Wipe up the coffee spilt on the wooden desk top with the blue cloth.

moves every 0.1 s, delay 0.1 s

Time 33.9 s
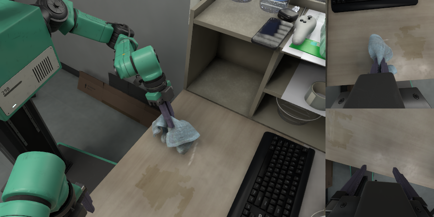C548 R455642290500600500462500407080e385596281 L510662376534590474444497417006e461630456

hold
hold
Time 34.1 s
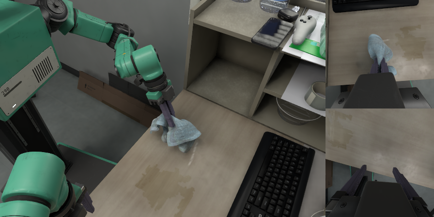C548 R455642290500600500462500407080e385596281 L510662376534590474444497417006e461630456

hold
hold
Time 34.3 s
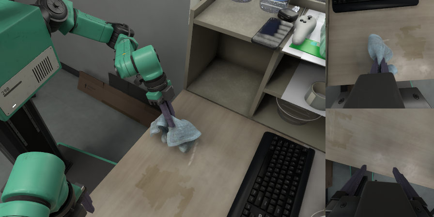C548 R455642290500600500462500407080e385596281 L510662376534590474444497417006e461630456

hold
hold
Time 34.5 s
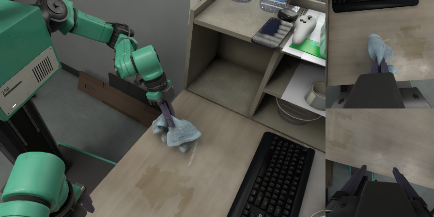C548 R455642290500600500462500407080e385596281 L510662376534590474444497417006e461630456

hold
hold
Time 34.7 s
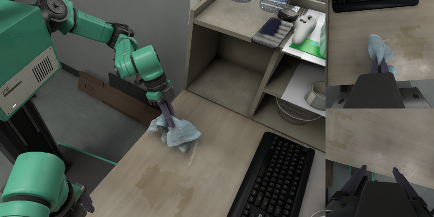C548 R455642290500600500462500407080e385596281 L510662375534590474444497417006e461630456

hold
hold
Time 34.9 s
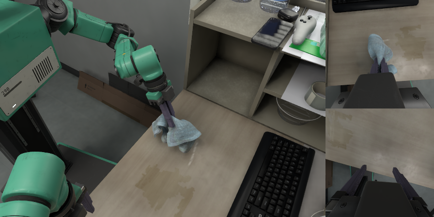C548 R455642290500600500462500407080e385596281 L510662375534590474444497417006e461630456

hold
hold
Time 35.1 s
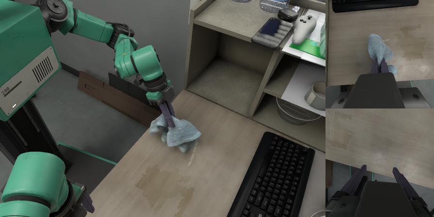C548 R455642290500600500462500407080e385596281 L510662375534590474444497417006e461630456

hold
hold
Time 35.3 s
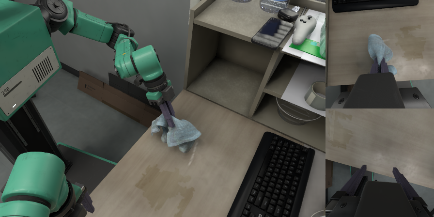C548 R455642290500600500462500407080e385596281 L510662375534590474444497417006e461630456

hold
hold
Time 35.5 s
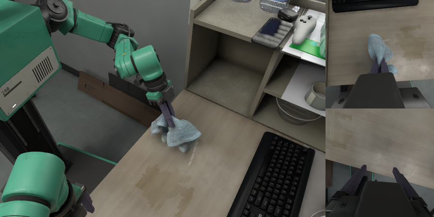C548 R455642290500600500462500407080e385596281 L510662375534590474444497417006e461630456

hold
hold
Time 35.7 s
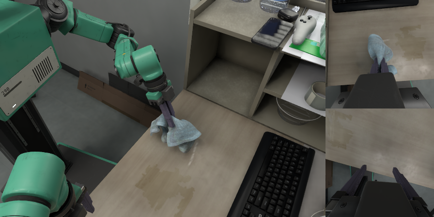C548 R455642290500600500462500407080e385596281 L510662375534590474444497417006e461630456

hold
hold
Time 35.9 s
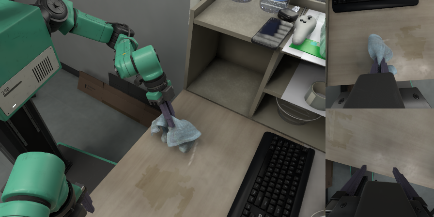C548 R455642290500600500462500407080e385596281 L510662375534590474444497417006e461630456

hold
hold
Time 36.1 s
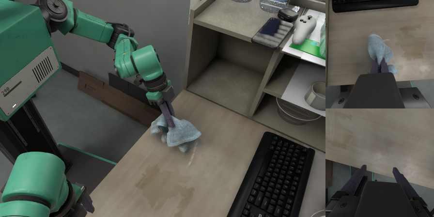C548 R455642290500600500462500407080e385596281 L510662375534590474444497417006e461630456

hold
hold
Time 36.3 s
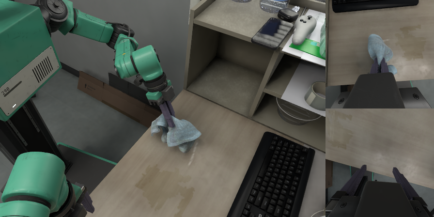C548 R455642290500600500462500407080e385596281 L510662375534590474444497417006e461630456

hold
hold
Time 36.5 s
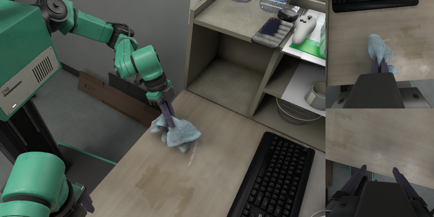C548 R455642290500600500462500407080e385596281 L510662375534590474444497417006e461630456

hold
hold
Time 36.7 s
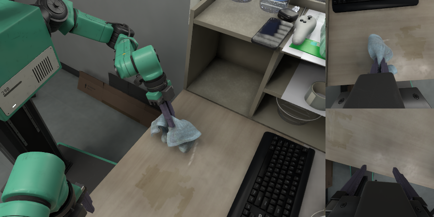C548 R455642290500600500462500407080e385596281 L510662375534590474444497417006e461630456

hold
hold
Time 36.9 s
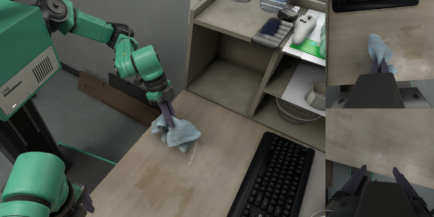C548 R455642290500600500462500407080e385596281 L510662375534590474444497417006e461630456

hold
hold
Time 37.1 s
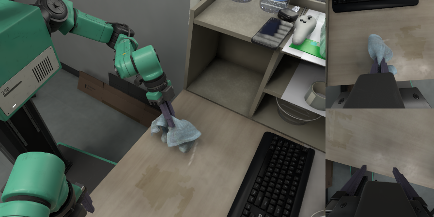C548 R455642290500600500462500407080e385596281 L510662375534590474444497417006e461630456

hold
hold
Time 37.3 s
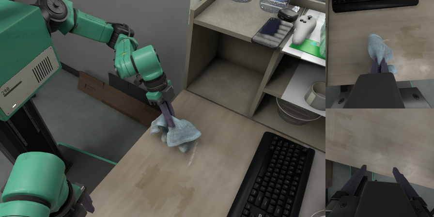C548 R455642290500600500462500407080e385596281 L510662375534590474444497417006e461630456

hold
hold
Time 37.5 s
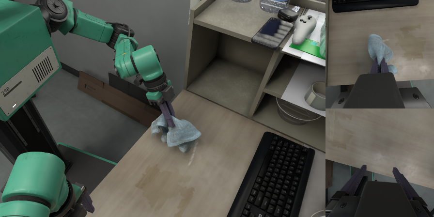C548 R455642290500600500462500407080e385596281 L510662375534590474444497417006e461630456

L504499506500498499500
L511500512500496499500
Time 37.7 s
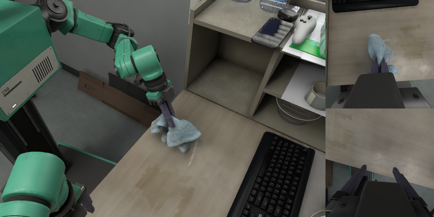C548 R455642290500600500462500407080e385596281 L510662376534590474445497416006e461630456

L521501522500494498500
L530501530500492497500
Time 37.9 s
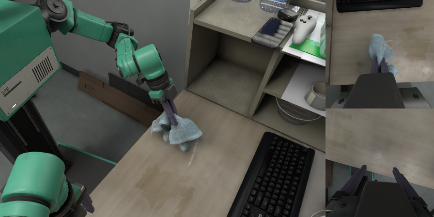C548 R455642290500600500462500407080e385596281 L515662380536590476449498414006e460629458

L536501536500491497500
L538503539500490497500e498492514
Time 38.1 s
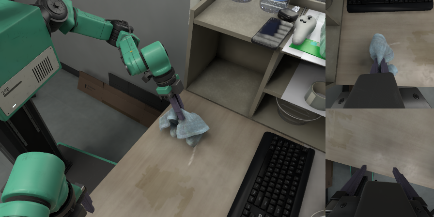C548 R455642290500600500462500407080e385596281 L522663387540589478454499411006e460628461

L534512535500491497500
L528523529500494497500
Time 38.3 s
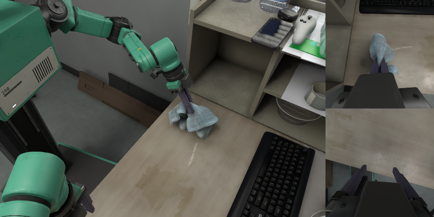C548 R455642290500600500462500407080e385596281 L530665395543588481460500408006e459627464

L521531521
L514533515500499499500
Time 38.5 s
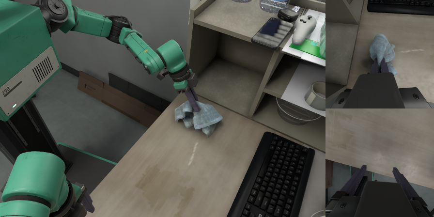C548 R455642290500600500462500407080e385596281 L535671400544588482462500407006e458628464

L507528508
L502519504
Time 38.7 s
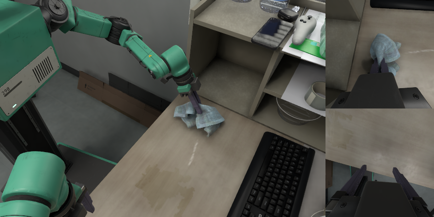C548 R455642290500600500462500407080e385596281 L537678402544588482462500407006e457629464

L500508502
hold
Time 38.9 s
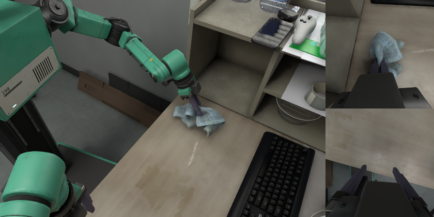C548 R455642290500600500462500407080e385596281 L538680402544588482462500407006e457630464

hold
L499500500
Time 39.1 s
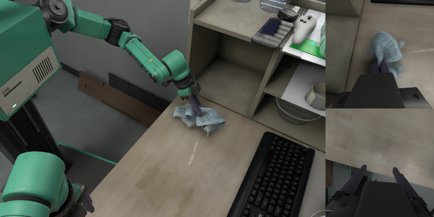C548 R455642290500600500462500407080e385596281 L537680402545588482462500407006e457630464

L499500500500500500540
L499498500500500500540
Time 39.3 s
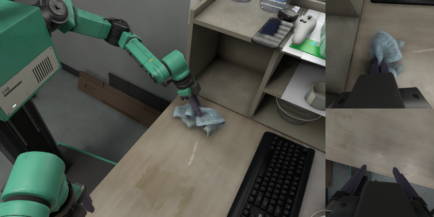C548 R455642290500600500462500407080e385596281 L537680402544588482462500407006e457630464

L499495501500500500540
L499494501500500500540
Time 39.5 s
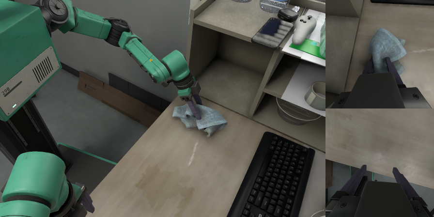C548 R455642290500600500462500407080e385596281 L537680402544588482462500407046e457630464

L499494501500500500534
L498491501
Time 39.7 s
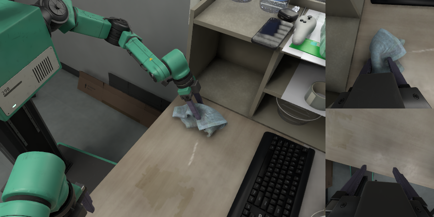C548 R455642290500600500462500407080e385596281 L537679402544588482462500407048e457629464

L496487501
L494477502
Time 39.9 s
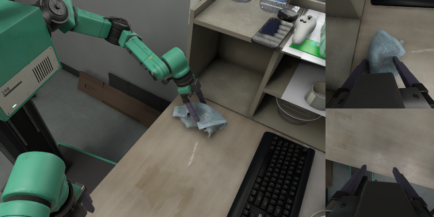C548 R455642290500600500462500407080e385596281 L537676402544588482462500407080e457629465

L491467504
L489459505
